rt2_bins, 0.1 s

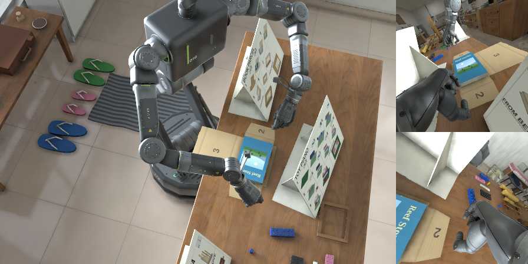R 548 -153 77, -9 -3 -100, 95 29 -9, 21, tips 17 22 107, 17 72 107, 6 44 74, -10 40 66, -22 39 60. L 369 177 74, -17 -27 -95, -55 82 -13, 22, tips 17 -22 106, 17 -72 108, 6 -44 75, -10 -40 66, -21 -39 60. Base. Camera 885 -711 1754, -37 31 -88, 65 76 0

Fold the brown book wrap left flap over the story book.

0 128 128 113 128 128 128 198 128 128 128 128 128 128 128 128 128 128 128 128 128 128 128 128 128 114 129 127 128 197 128 128 128 128 128 128 128 128 128 128 128 128 128 128 128 128 128 128
